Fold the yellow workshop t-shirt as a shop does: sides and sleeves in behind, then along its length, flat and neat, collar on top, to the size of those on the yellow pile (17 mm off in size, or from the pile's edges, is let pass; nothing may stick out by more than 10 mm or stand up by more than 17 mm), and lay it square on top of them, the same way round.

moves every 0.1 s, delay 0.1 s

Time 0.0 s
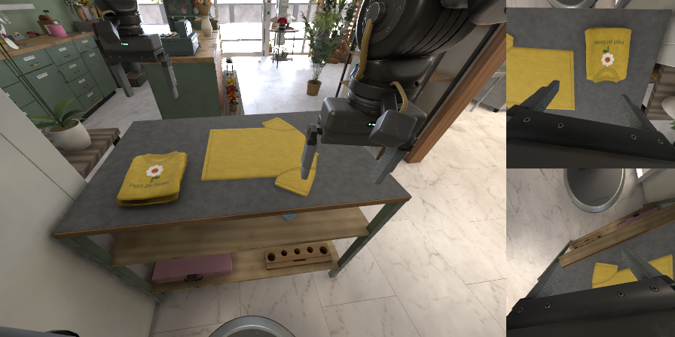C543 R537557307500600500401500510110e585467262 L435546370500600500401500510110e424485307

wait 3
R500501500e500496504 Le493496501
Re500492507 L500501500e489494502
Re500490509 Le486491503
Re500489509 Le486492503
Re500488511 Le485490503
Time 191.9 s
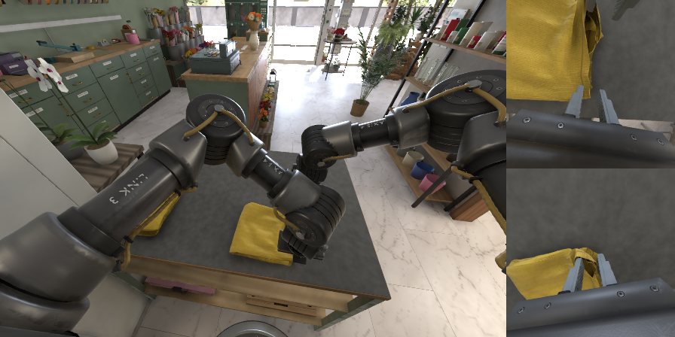C543 R538637340500600500597500476027e585533320 L533641309513596523597492476027e482544324

R490499507 L498498495499500502500
R490499507 L498499496
R492500505 L499500497
hold
hold
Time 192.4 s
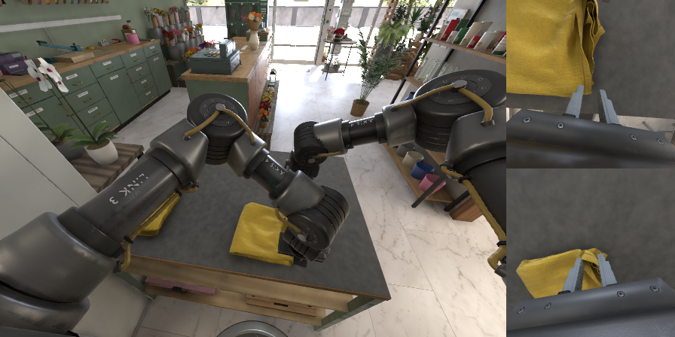C543 R534636343500600500597500476027e580534321 L533640307511597522597494476027e483543324

hold
hold
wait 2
R494500500500500500540 L490500503500500501540
R489500501500500500540 L481500506499500502540
R485501501500500500540 L475499507499500502540
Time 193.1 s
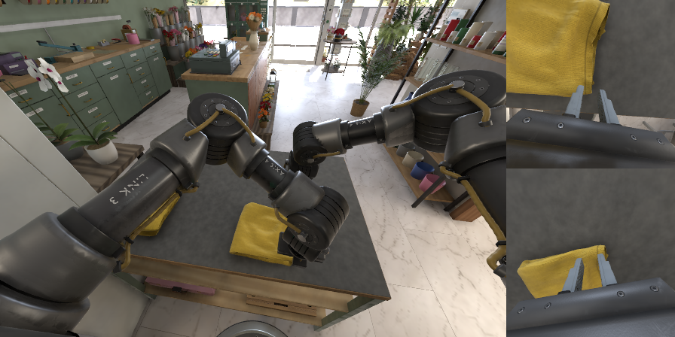C543 R533636343500600500597500476027e580534321 L532640307511597522597495476027e482543324

R485501502500500500540 L476499507499500502540
R487502501500500501540 L479500506499501502540
R490502501500500501532 L482500505499500503529
R491503501 L485500505499500503500
R492503501 L487500504499500503500
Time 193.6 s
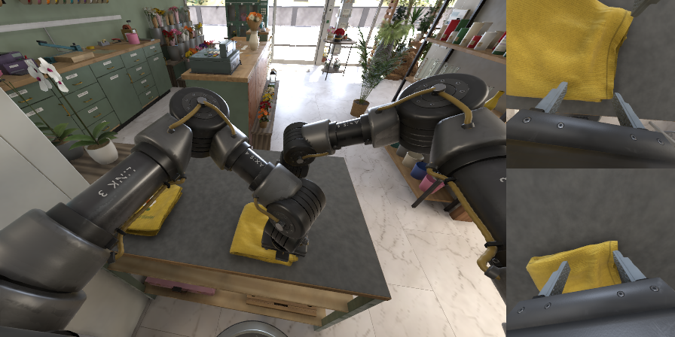C543 R527637344499600499597500476087e575536322 L521640311507598520597498476089e474542328

R493504500 L490500503499500502500
R495504500 L493500502499500502500
R497506500501500501500 L496502501
R499507500 L498504500
R500510500 L499508500
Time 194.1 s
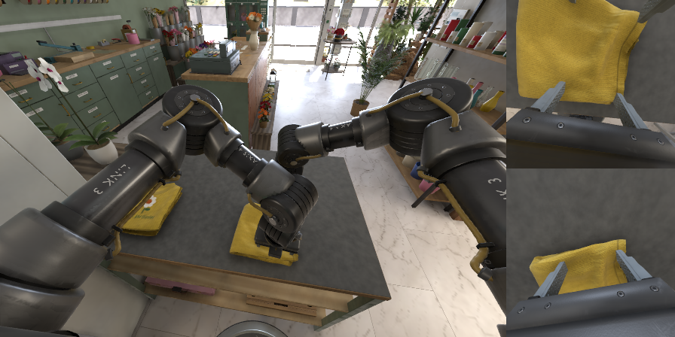C543 R524639344499600500597501476091e572537322 L516640312504598519597501476090e471542329

R499511501e495505501 L499511500
R499514500 L499513500
R499514500 L499513500
R499510499 L499509500
R498504499 L498504499
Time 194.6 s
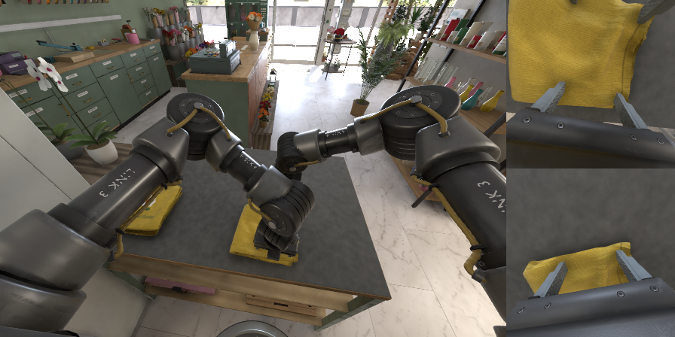C543 R523645344499600500597501476091e571541323 L516645312504598519597501476090e471546330

R497500499 L497500499
R496499499 L495500499
R495500499 L495500499
R495500498 L495500499
R496500498 L495500498e499496500
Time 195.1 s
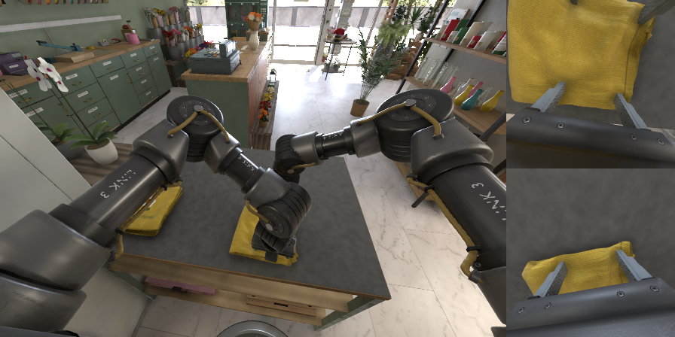C543 R522646344499600500597502476091e570542323 L514646312504598519597501476090e470547330

R497499498 L495500498
R497499499 L496500499
R497500499 L496500499
hold
hold
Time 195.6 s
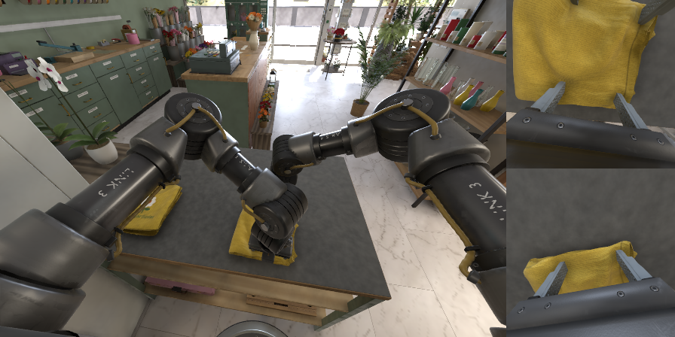C543 R520645343498600500597502476091e568542323 L512646311504598519597501476090e469546330

hold
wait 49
R500501500 L500501500
R500503500 L500503500
R500505500 L500504501
R499505500 L500504501
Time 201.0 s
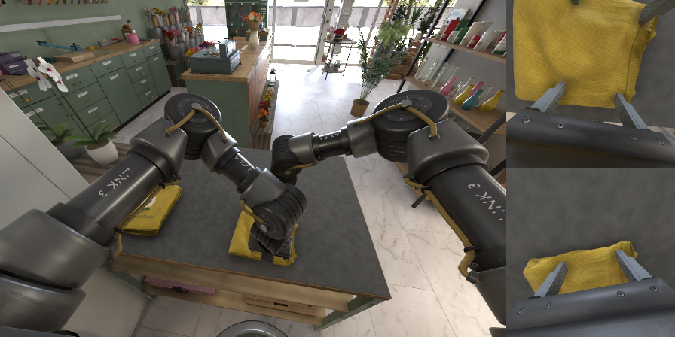C543 R520646343499600500597501476091e568542323 L512646311504598519597501476090e470546330

R499505500 L500503501
hold
R500504499 L500503501
hold
hold
R499504500
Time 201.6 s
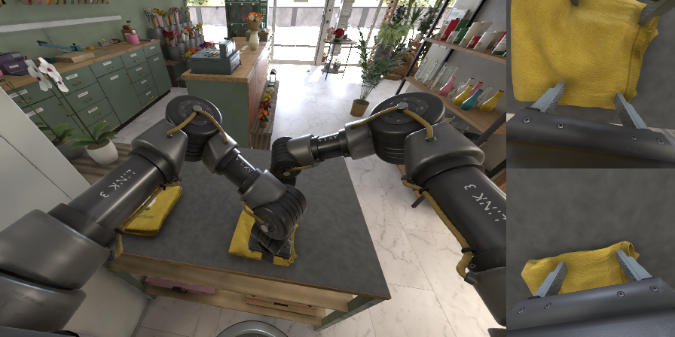C543 R520647344499600501597501476091e568543324 L512647312503598519597501476090e470547331

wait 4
R500497500 L500496501
R500491500 L500490501
R500486500 L500485501
R499484499 L500484500
R499484499500500500500 L500484499
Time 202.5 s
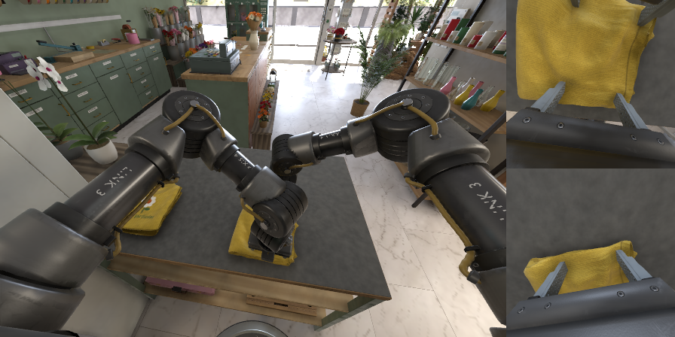C543 R520644343499600500597501476091e568541323 L512644311503598519597501476090e469544330

R500486499 L500486499
R501487500499501498500 L501488500499500499500
R503488500499501497500 L503489500499501498500
R505489500499501497500 L504489500499501496500
R507489499499501497500 L507489499499501496500
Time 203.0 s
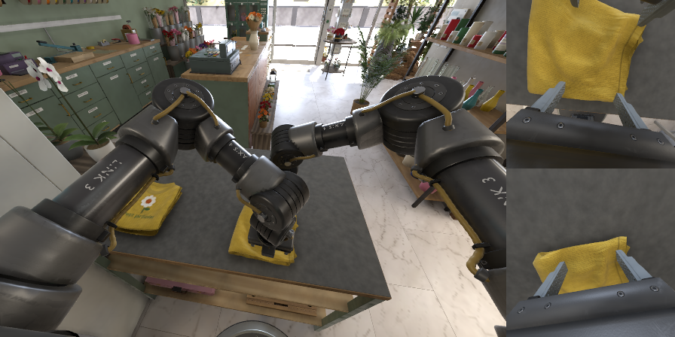C543 R520638343501600499597499475091e568536322 L512637312505598518597500476090e467539330

R510489499499501496500 L509489499499501496500
R512490498499501496500 L512490499499502497500
R515491498499501496500 L514491500499502496500
R517491498499502496500 L515492500499501496500
R518492497499501497500 L517492499499501496500
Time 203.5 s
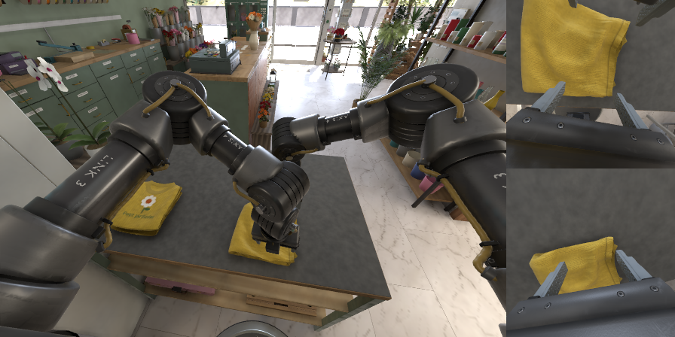C543 R525632343507600498596493474091e569532321 L517632311512598516596493473090e465536331

R520493497499501497500 L519492499499501496500
R522493497499501496500 L520493499499501497500
R522494497499501496500e507490497 L519495499499501497500
R514496497499501498500 L513497499
hold
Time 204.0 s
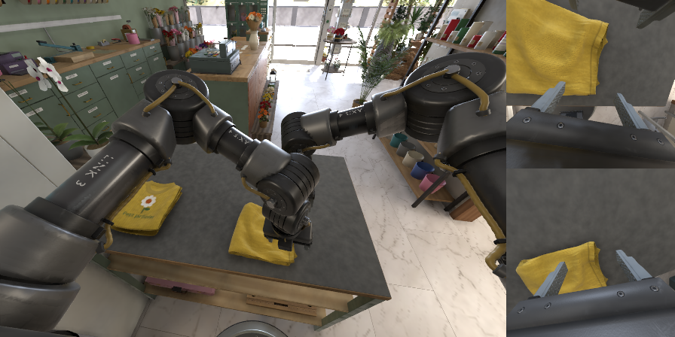C543 R535629341512599496595487472091e573528320 L526629311517597514595487472090e467536330

R500500500
hold
hold
B497500500
B487500500
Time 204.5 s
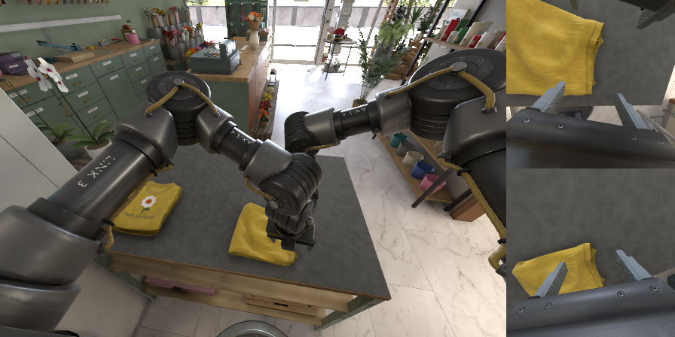C543 R537629341513599496595487471091e574527320 L527629311518597514595486472090e468536330

B472500500
B457500500
B446500500
B440500500
B438500500
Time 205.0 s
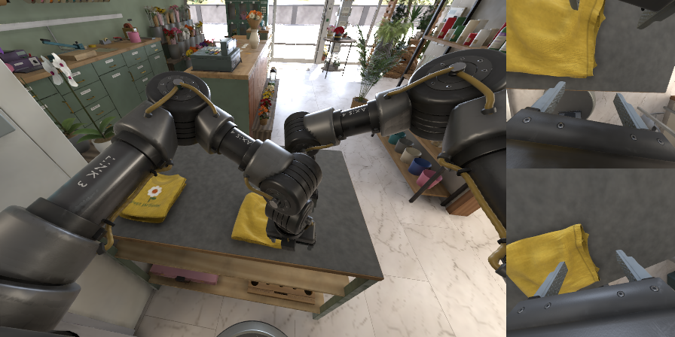C543 R537629341513599495595487471091e574527319 L527629310518597514595486472090e467536329

B439500500
B443500500
B454500500
B467500500
B482500500
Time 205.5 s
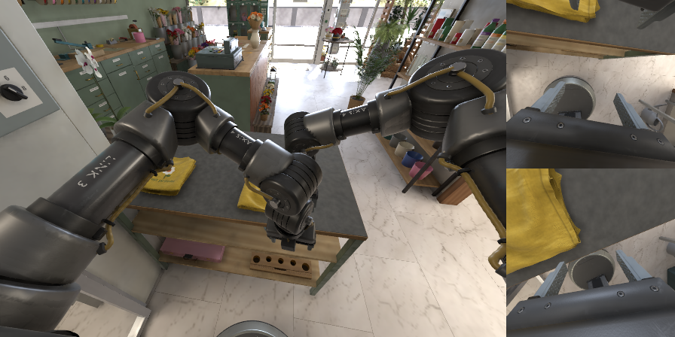C542 R537629341513599496595487471091e574527321 L527629311518597514595486472090e468536331

B494500503
B500500512
B501500526
R498499499 B500500541
B500500553
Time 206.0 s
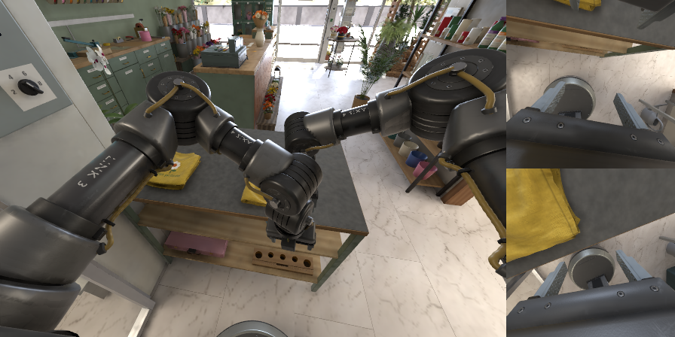C543 R536629341512599495595487471091e574527319 L527629311518597514595486472090e467536329

L498499499 B500500564
R499500501 L498500501 B500500571
R499501501 B500500576
B500500579
B500500580
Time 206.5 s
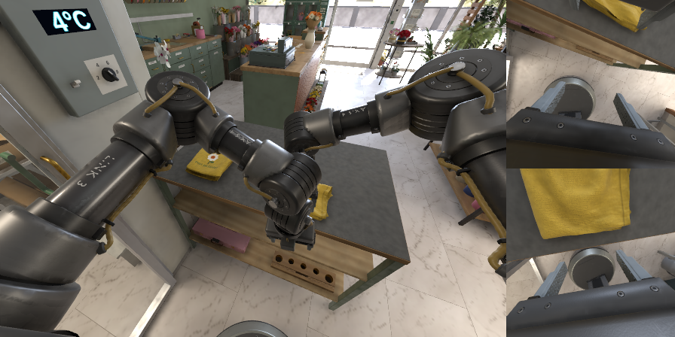C543 R536629341513599495595487471091e574527319 L527629311518597514595486472090e467536330

B500500577
B500500571
B500500564
B500500554
L501500499 B500500542
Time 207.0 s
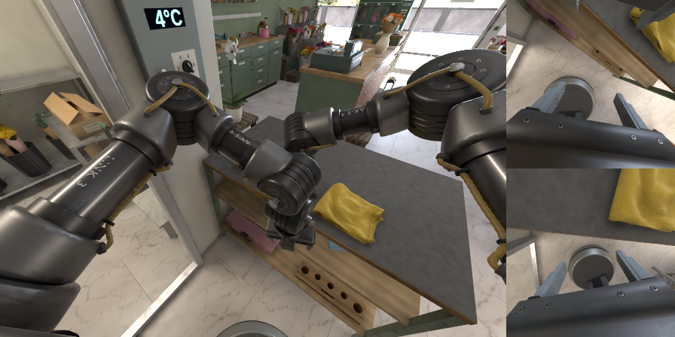C543 R536629341513599495595486471091e574527320 L527629311518597514595486472090e467536330

B500500529
R502500499 B500500514
R503500499500500500500 L502500500 B504500504
B515500499
B529500499
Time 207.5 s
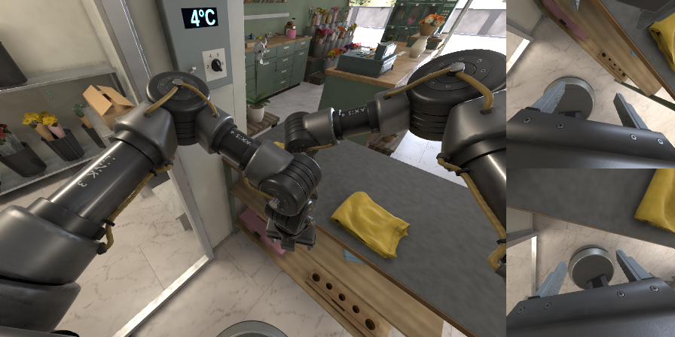C543 R537629341513599496595486471091e574527320 L527629311518597514595486472090e468536330

B542500499
B552500500
L500501502 B560500500
B564500500
B566500499
